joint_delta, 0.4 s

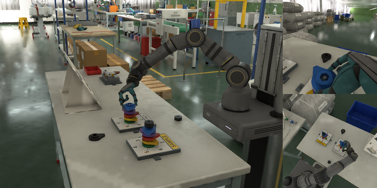R joints 47 46 15 82 52 56 -56, 545 -145 100, -3 66 -75, 100 3 -1, 33, tips 13 7 105, 13 69 105, 5 37 53. Torso joints 512. Base. Camera 942 1053 585, -34 -88 -32, -93 36 0

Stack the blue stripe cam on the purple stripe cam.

R500509501501502494492485t500509500i501492499m500500500 B500500500
